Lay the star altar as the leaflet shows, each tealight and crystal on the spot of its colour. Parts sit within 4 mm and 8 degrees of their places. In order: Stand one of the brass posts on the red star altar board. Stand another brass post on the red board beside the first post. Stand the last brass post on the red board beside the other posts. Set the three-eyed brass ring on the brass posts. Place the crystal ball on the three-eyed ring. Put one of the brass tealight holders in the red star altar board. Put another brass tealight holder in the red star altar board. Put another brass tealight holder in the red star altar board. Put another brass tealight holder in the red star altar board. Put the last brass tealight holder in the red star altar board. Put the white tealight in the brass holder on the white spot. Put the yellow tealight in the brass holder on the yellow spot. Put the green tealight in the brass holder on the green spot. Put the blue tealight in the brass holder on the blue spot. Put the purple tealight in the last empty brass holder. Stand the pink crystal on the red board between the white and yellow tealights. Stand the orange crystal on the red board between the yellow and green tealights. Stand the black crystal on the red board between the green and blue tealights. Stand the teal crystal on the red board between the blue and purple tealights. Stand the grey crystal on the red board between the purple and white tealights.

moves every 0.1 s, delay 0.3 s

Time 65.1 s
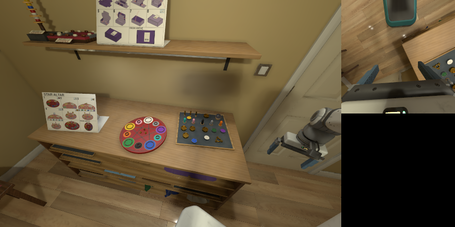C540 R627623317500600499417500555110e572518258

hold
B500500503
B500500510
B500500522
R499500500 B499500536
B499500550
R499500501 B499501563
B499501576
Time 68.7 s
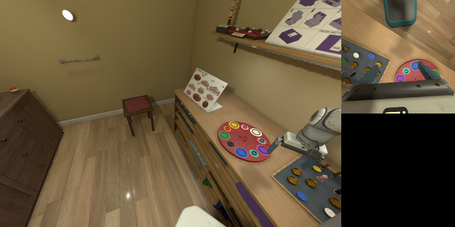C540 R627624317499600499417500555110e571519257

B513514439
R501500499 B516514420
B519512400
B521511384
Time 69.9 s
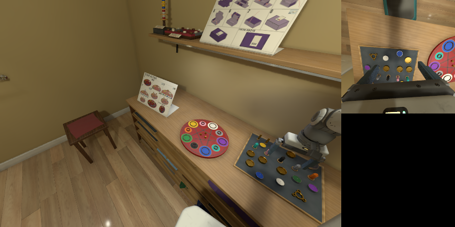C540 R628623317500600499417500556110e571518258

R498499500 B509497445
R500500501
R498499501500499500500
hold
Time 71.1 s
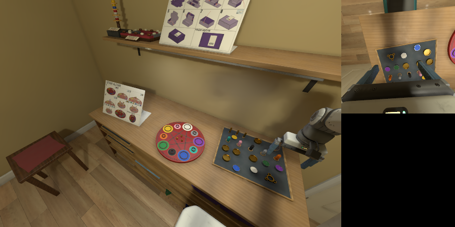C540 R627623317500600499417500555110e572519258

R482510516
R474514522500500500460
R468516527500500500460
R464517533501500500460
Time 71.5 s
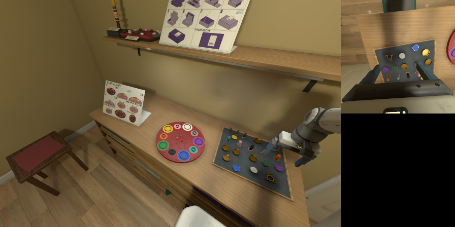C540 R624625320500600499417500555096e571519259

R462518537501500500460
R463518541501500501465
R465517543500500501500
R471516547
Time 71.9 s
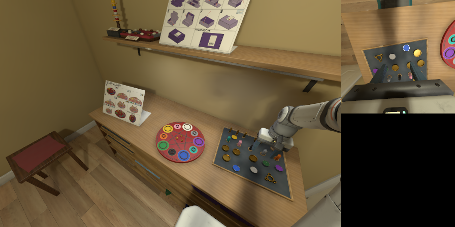C540 R611632332500600499417501555060e570520265

R476516550
R485515554501500500500
R494514555
R505513555
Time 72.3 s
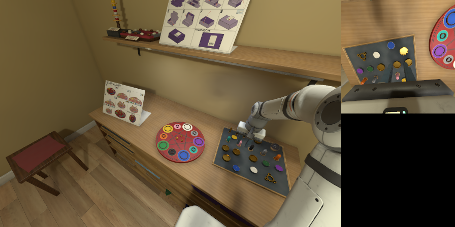C540 R598639349500600499417501555029e569524277

R514513555
R521512553
R526511551
R530510548
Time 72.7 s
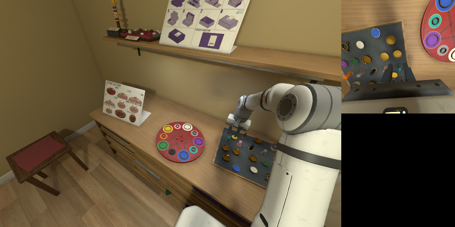C540 R596644371500600499416501555029e571534294

R532511546
R530512541
R526512534
R520513525
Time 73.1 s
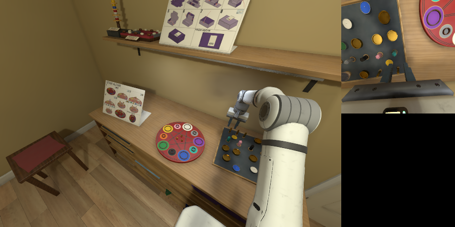C540 R607649391500600499417500555029e577550310

R514515516
R506514508
R502510503
hold
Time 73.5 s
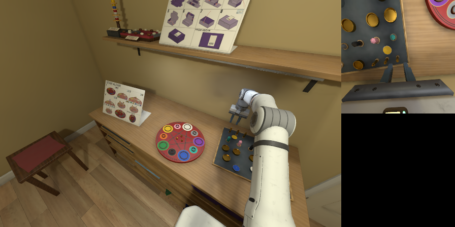C540 R616655404500600499417500555029e583568320

R500502500
hold
hold
hold
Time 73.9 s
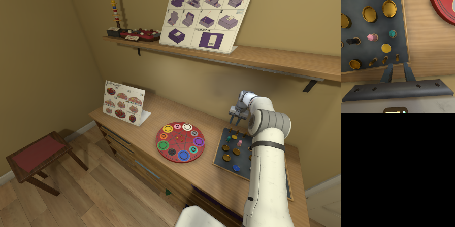C540 R617658405500600499417500555029e585573322

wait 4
R500502499
R501506498
R501514498501499500500
R501520499
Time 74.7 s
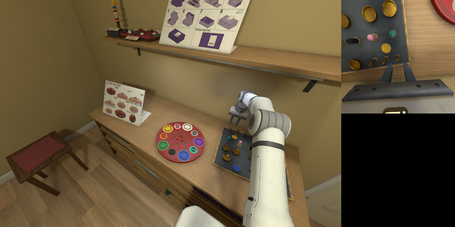C540 R617659405500600500417500555029e585573322

R500526499500500500500
R500528500
R500526500
R500520500
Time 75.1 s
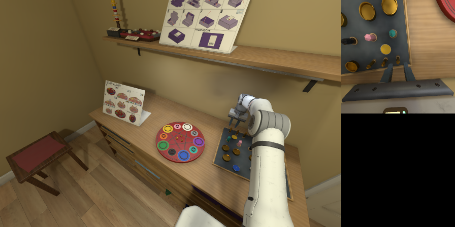C540 R617664405500600500416500554029e585574323

R500513500
R500508500
R500504500
hold
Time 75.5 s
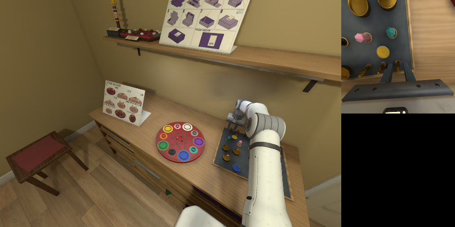C540 R617674405500600500416500555029e586579324

hold
R500500500500500500470
hold
hold
hold
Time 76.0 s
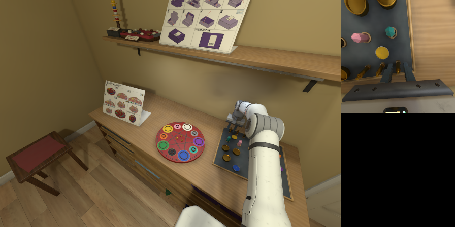C540 R618676405500600500416500555029e586580325

hold
hold
R500498500
R500495500
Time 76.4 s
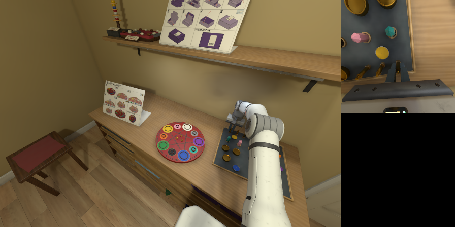C540 R618676405500600500416500555011e586580325

R500490500
R499481499
R495473498
R482470497
R467471494
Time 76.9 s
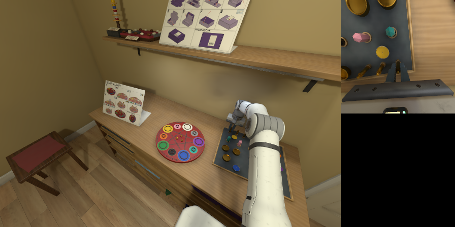C540 R618674405500600500416500555011e586579325

R453476493
R446481491
R442487490
R441490490
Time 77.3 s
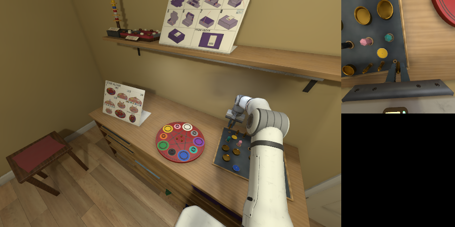C540 R611664404500600500416500555011e582570322

R441492490
R441495491
R440497491
R440498491
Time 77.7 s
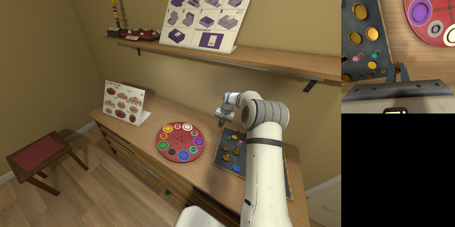C540 R589658400500600500416500555011e570558318

R440499490
R441501490
R441502490
R441503491
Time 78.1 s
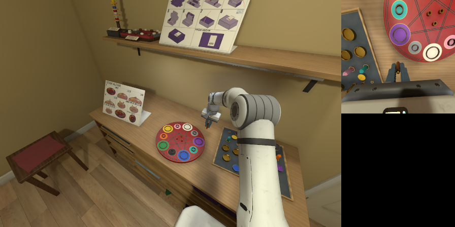C540 R565656397501600500416500555011e558552315

R441505490
R442506491
R447508491500500501500
R454509493
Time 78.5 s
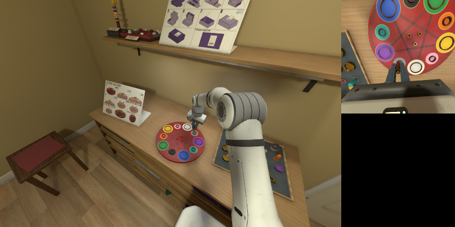C540 R541657393501600500416501555011e546549313

R465511494
R474512496
R486512498
R495510500
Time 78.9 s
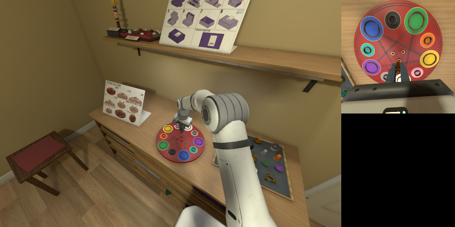C540 R520660389500600500416500555011e536550312

R500506500
hold
hold
hold
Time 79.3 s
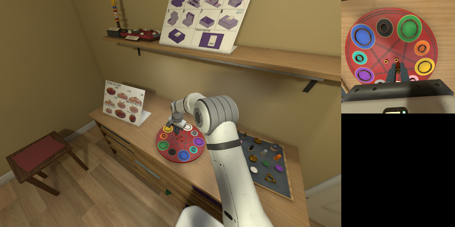C540 R513665388500600500416500555011e532553313

hold
R500500500
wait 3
R501500500
R503501499
R504503499
R503505499
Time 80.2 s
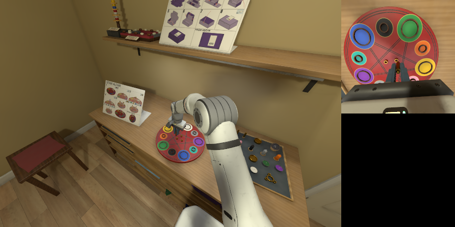C540 R513665388500600500416500555011e532553314

R501506500
R501506500
R501505500
R502506500
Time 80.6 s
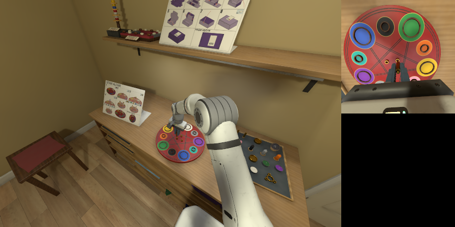C540 R514667388500600500416500555011e532553314

R501506500
R501506500
R500505500
R500506500
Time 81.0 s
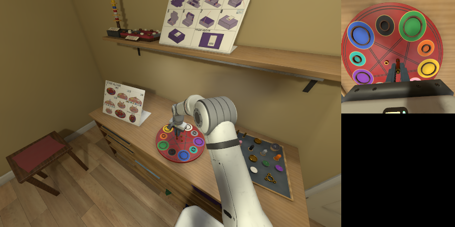C540 R515669388500600500416500555011e532555315

R500506500
R500506500
R500505500
hold
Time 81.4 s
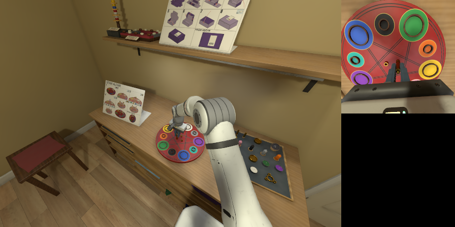C540 R515672388500600500416500555011e532556316

hold
R500501500500500500519
hold
hold
hold
